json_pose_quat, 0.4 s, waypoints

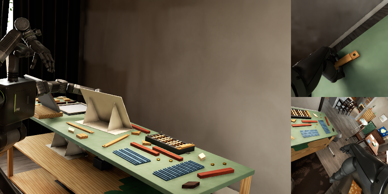R 421 -272 1362, 0 0 -100, 100 0 0, 96, tips 15 -12 123, 21 106 124, 4 106 125, -13 107 122, -28 104 102. L 311 810 862, 0 0 -100, -50 -86 0, 10, tips 18 -29 107, 18 -63 108, 6 -45 63, -10 -42 56, -22 -41 51. Base. Camera 1408 -1659 1572, -30 94 -19, 95 32 7
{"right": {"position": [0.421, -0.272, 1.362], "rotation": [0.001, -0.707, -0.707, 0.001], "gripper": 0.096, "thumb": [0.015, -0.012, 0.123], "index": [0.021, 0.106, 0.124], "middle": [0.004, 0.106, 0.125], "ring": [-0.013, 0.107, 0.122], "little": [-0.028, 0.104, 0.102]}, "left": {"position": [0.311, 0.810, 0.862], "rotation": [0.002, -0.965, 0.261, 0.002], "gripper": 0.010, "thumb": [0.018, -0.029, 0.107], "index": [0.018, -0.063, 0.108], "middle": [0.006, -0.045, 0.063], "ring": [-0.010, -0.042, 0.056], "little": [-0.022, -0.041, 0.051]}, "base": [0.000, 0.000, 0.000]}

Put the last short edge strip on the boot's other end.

{"left": {"position": [0.311, 0.810, 0.907], "rotation": [0.000, -0.965, 0.263, 0.003], "gripper": 0.000, "thumb": [0.018, -0.035, 0.104], "index": [0.019, -0.054, 0.105], "middle": [0.006, -0.045, 0.062], "ring": [-0.010, -0.043, 0.056], "little": [-0.021, -0.042, 0.050]}}
